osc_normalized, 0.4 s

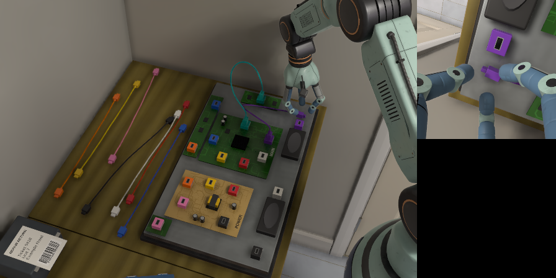R 291 -426 891, -20 7 -98, 95 -23 -22, 31, tips 0 -24 147, 20 12 147, -20 12 147. Base. Camera 223 588 1907, 21 -61 -76, -95 -33 0

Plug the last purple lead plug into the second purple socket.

[0.002, 0.002, -0.019, -0.020, 0.052, -0.022, 0.56, 0.000, 0.000, 0.000, 0.000, 0.000, 0.000, 0.000, 0.000, 0.000, 0.000, 0.000, 0.000]
